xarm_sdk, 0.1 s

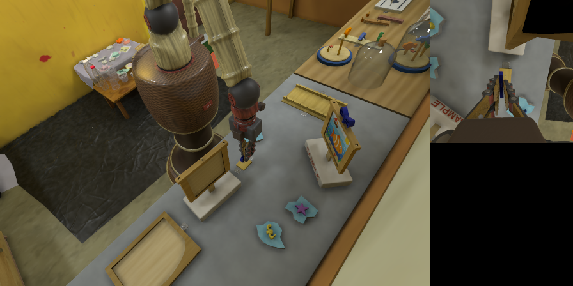R 554 -150 886, 0 0 -100, -100 -6 0, 8. Base. Camera 853 -519 1577, -48 38 -79, 74 66 -13
arm.set_servo_cartesian([553.9, -150.4, 886.0, 179.9, -0.1, -86.8])
arm.set_gripper_position(55)
base.move(0.0, 0.0, 0.0)

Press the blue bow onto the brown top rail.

arm.set_servo_cartesian([554.1, -150.4, 938.4, 179.8, 0.0, -86.8])
arm.set_gripper_position(50)
